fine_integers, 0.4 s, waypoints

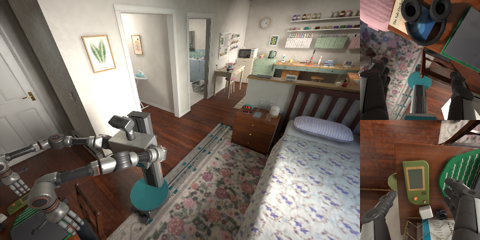R 594 -610 285, -1 3 -100, 21 98 3, 104, tips 0 -62 146, 23 60 147, 0 60 147, -23 60 147. L 679 48 409, 0 0 -100, 0 -100 0, 126, tips 0 76 145, 23 -74 147, 0 -74 147, -23 -74 147. Base. Camera 821 737 1195, -80 -30 -52, -32 94 -5
59369,-60998,28512,-3302,-31092,-420,10421,0,-6186,14559,2303,6005,14709,0,6005,14709,-2303,6005,14708,67903,4812,40883,-31406,-5,-7,12610,0,7574,14486,2303,-7402,14656,0,-7403,14656,-2303,-7403,14656,0,0,0

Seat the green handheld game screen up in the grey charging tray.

60701,-61969,27718,-3343,-31210,-309,10507,0,-6259,14520,2303,6072,14695,0,6072,14695,-2303,6072,14695,67867,4803,40903,-31414,-4,4,12610,0,7574,14486,2303,-7402,14656,0,-7403,14656,-2303,-7403,14656,-39,15,-5
